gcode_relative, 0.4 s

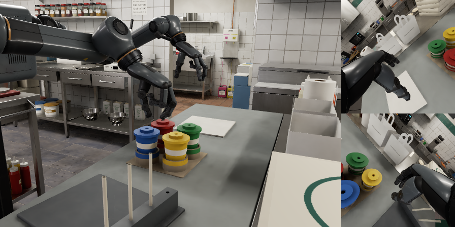R 644 -3 198, 0 1 -100, 98 19 1, 24, tips 17 27 123, 25 67 125, 6 67 124, -13 40 67. L 610 407 241, -1 -1 -100, -98 17 1, 92, tips 17 8 123, 29 -101 125, 6 -101 125, -13 -40 66. Camera 923 -662 392, -33 91 -26, 94 34 1

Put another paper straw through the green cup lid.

T1 G91 G1 X29.5 Y-92.3 Z5.3 A-0.1 B0.1 C-7.3 S23.4
T2 G91 G1 X0.1 Y-0.1 Z0.0
